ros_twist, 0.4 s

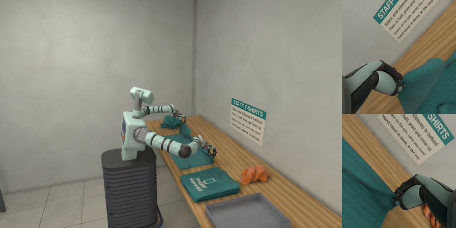R 624 -221 64, 19 0 -98, 98 1 19, 0, tips 14 35 103, 18 47 105, 3 48 105. L 558 284 175, 16 1 -99, -99 -5 -16, 0, tips 14 -36 103, 18 -48 105, 3 -46 104. Base. Camera -165 -1715 960, 27 91 -31, 96 -29 -1

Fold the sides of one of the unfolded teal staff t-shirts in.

right_twist: {linear: {x: 0.058, y: -0.002, z: 0.002}, angular: {x: 0.00, y: 0.00, z: 0.00}}
right_gripper: {position: 0.000}
right_thumb: {thumb_x: 0.000, thumb_y: 0.000, thumb_z: 0.000}
right_index: {index_x: 0.000, index_y: 0.000, index_z: 0.000}
right_middle: {middle_x: 0.000, middle_y: 0.000, middle_z: 0.000}
left_twist: {linear: {x: 0.000, y: 0.000, z: 0.000}, angular: {x: 0.00, y: 0.00, z: 0.00}}
left_gripper: {position: 0.000}
left_thumb: {thumb_x: 0.000, thumb_y: 0.000, thumb_z: 0.000}
left_index: {index_x: 0.000, index_y: 0.000, index_z: 0.000}
left_middle: {middle_x: 0.000, middle_y: 0.000, middle_z: 0.000}
cmd_vel: {linear: {x: -0.062, y: 0.000}, angular: {z: 0.003}}
